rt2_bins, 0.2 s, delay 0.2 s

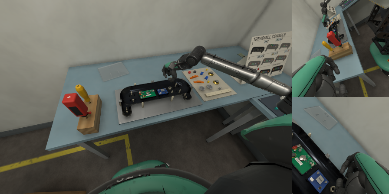R 530 -271 98, -1 0 -100, 96 27 -1, 5, tips 17 32 106, 18 61 108, 6 43 74, -10 40 66, -21 40 59. L 342 460 223, -1 0 -100, -26 97 0, 16, tips 17 -25 107, 17 -68 108, 6 -43 74, -10 -41 66, -21 -39 59. Base. Head -15 47. Camera 117 -20 515, 59 -18 -79, -25 -97 2

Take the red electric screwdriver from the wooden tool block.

0 128 128 128 128 128 128 202 129 117 138 127 142 138 128 132 145 128 128 140 128 126 134 128 128 128 128 128 128 214 128 128 128 128 128 128 128 128 128 128 128 128 128 128 128 128 128 128 128 128
